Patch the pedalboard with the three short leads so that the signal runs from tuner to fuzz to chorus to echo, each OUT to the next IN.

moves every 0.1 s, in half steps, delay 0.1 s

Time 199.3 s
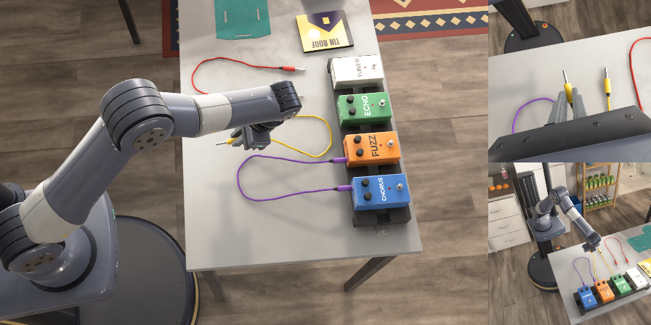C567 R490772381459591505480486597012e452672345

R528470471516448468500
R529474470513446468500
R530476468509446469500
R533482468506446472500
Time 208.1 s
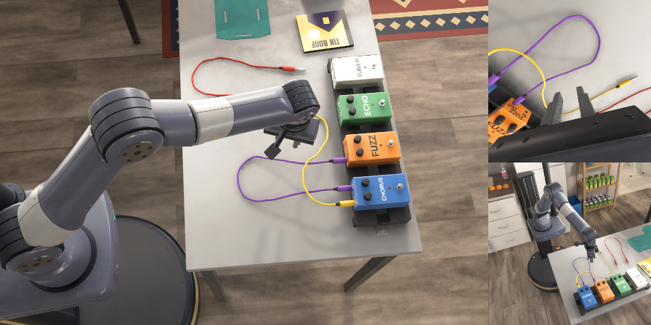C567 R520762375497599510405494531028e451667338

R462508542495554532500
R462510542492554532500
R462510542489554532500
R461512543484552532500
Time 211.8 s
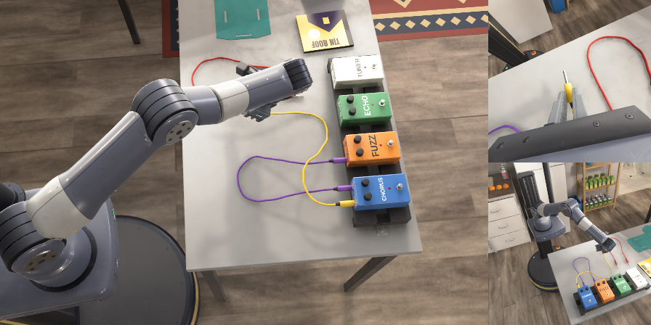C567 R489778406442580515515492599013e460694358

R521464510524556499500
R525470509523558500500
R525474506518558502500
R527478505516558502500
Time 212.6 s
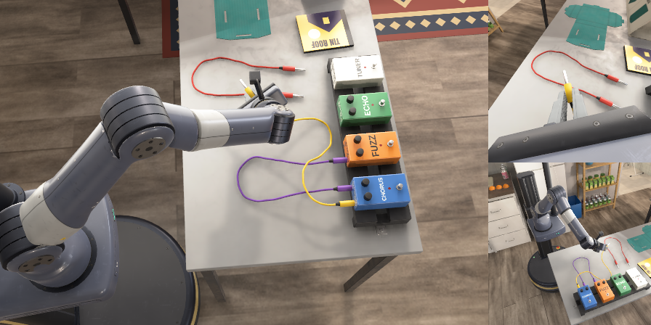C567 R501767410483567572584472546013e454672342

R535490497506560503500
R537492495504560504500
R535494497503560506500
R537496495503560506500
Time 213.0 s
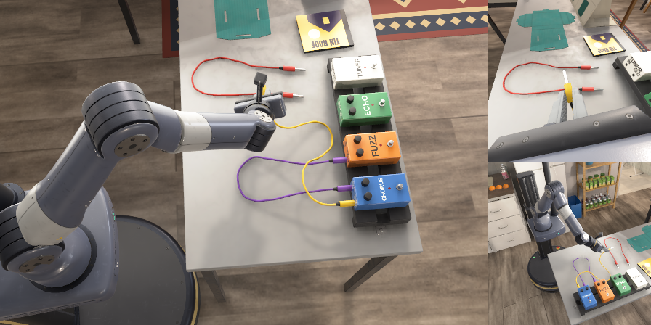C567 R509765410516564575597474502013e449666340

R537498492501560507500
R537498492501560507500
R537500492501560507500
R537504489500560508500
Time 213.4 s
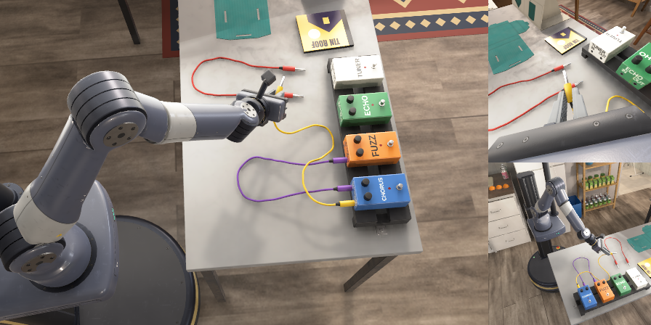C567 R517765408544565562589480458013e444663343

R537506489501560510500
R538508491501558510500
R537510489503560511500
R536512491505560514500
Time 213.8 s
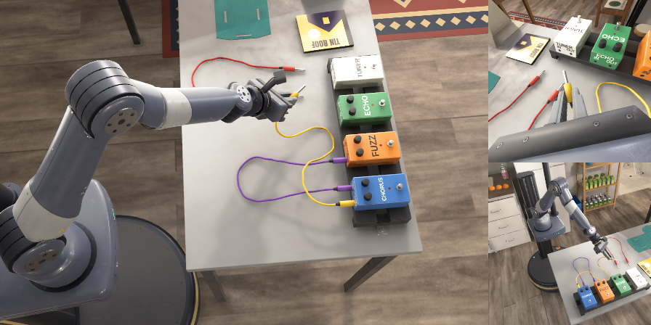C567 R526767406562568539562487423012e442665349

R533518491505558517500
R533522491505558517500
R531524492507556516500
R531522495507542513500
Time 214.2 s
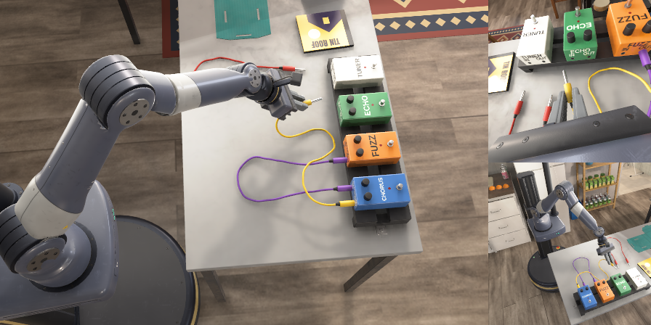C567 R533772405564575513523497403013e445671356

R530518496505524509500
R521510496504512504500
R511502497
hold
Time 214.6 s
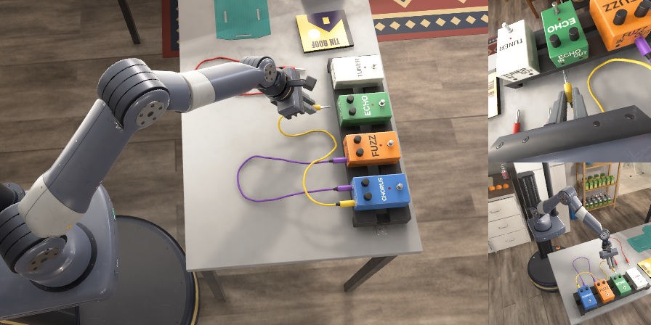C567 R539775404561579505506501400013e449679359

hold
hold
hold
R506494497500502500500
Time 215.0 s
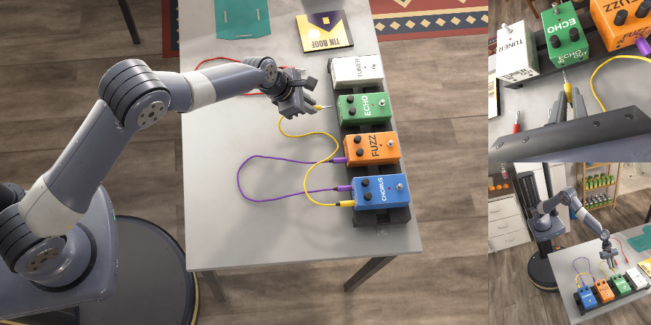C567 R539775404561579505506501400013e450679359

R514492497499502501500
R514494497
R511496497
R510498499
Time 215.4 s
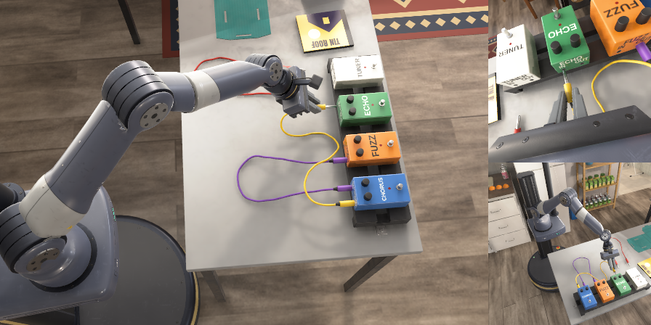C567 R542775404561579503505500400013e451681359

R510498499
hold
R501496499501500499500
hold
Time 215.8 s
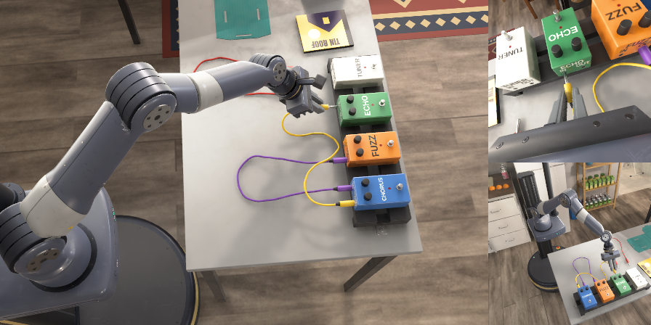C567 R544775404561579503505500400013e452682359

hold
R507496499
R516496499
R518496499
R523496500
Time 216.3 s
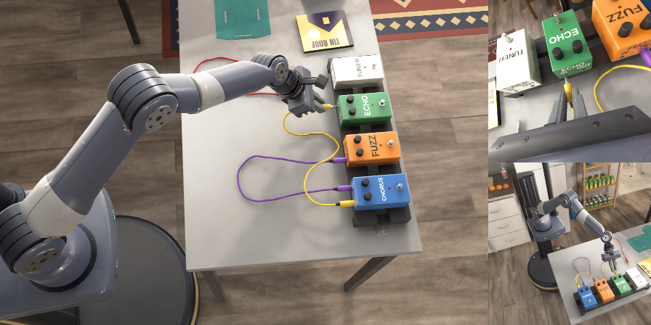C567 R545775404560580503505500400013e453683359

R524496499
R521496499
R525494501
R530494502
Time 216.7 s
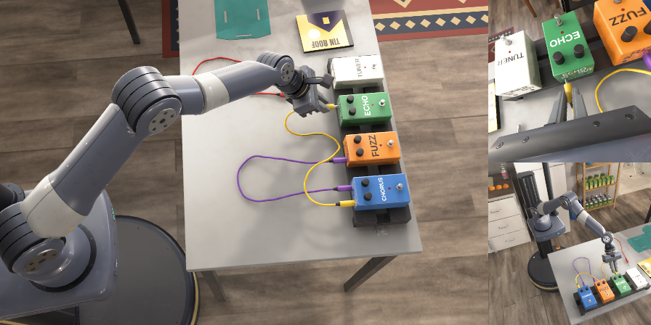C567 R547775405559581503505500400013e454685359

R527494502
R524494502
R518494502
R517494500
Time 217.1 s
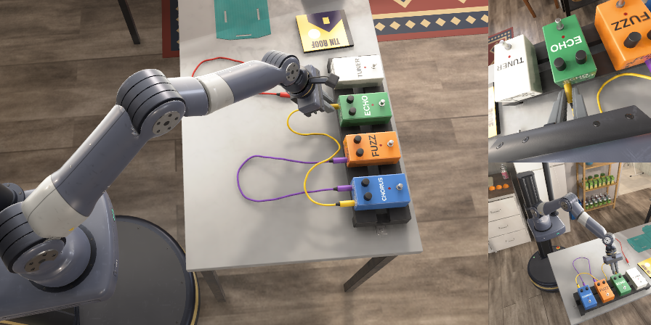C567 R550775405559581503505500400013e456688359

R511494500
R506494500
hold
R504494499
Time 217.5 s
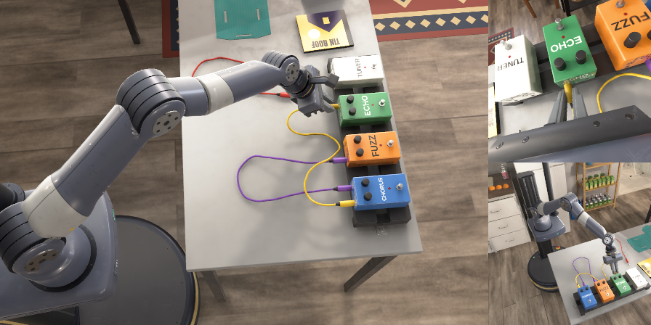C567 R550775405560580503505500400013e455687359

hold
hold
R501494499
R499494499500500497510
hold
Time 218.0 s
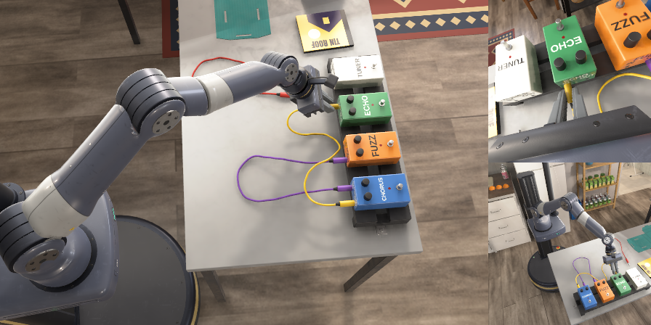C567 R550775405560580503505500400013e455687359

hold
hold
hold
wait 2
R489488497
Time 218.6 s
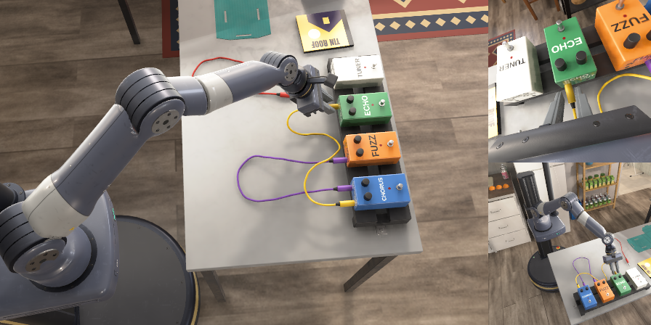C567 R550774405561579503505500400023e455686359

R480476497
R475468491
R473468484
R474480470
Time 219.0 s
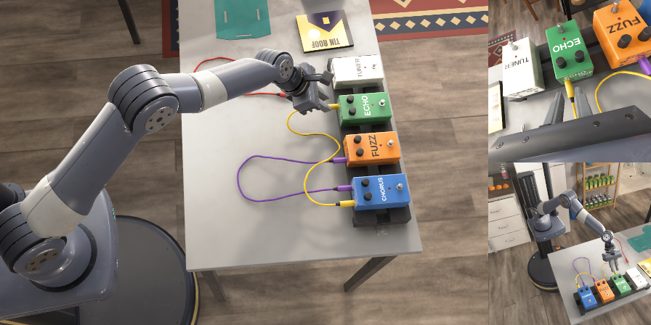C567 R547770404561579503505500400023e452682358

R475494457
R481510449
R488526453
R494544467
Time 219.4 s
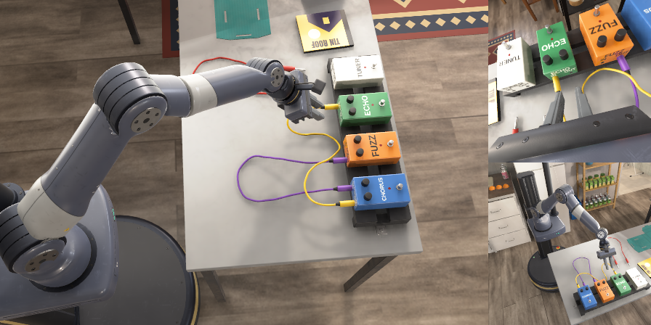C567 R542769396561579503505500400023e449675354

R499556482
R504558490
R509550495
R506536497
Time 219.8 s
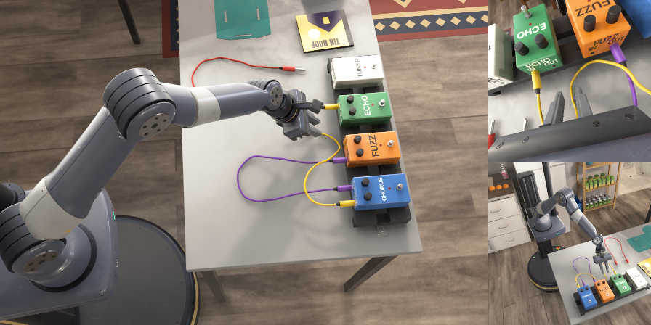C567 R542781391561579503505500400023e453679354

R503522497
R501508499
R499502499
hold
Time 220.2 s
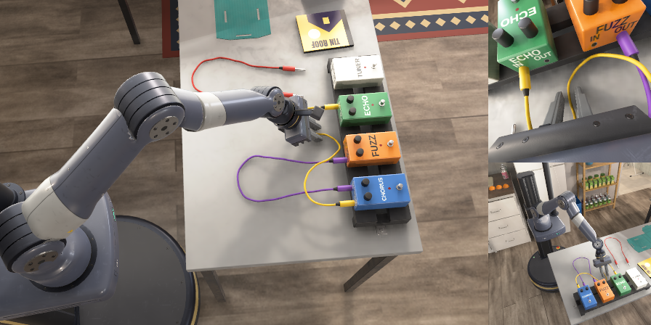C567 R543787391561579503505500400023e456683355

hold
R499498499500500500477
hold
hold
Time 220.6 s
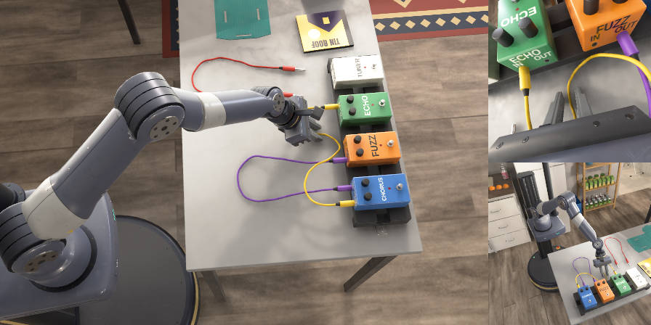C567 R543787391561579503505500400020e456683355

hold
hold
hold
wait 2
R485494495
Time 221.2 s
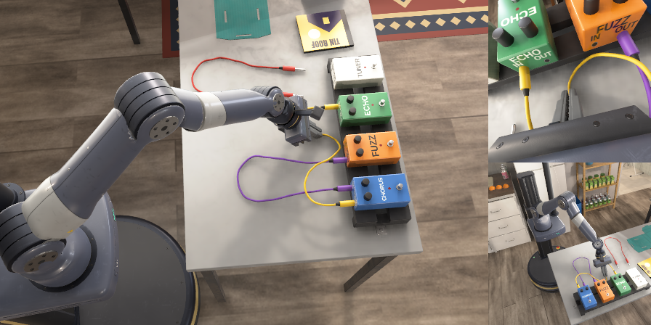C567 R543787391561579503505500400003e456683355

R465488492
R445486489
R434492486
R428496486
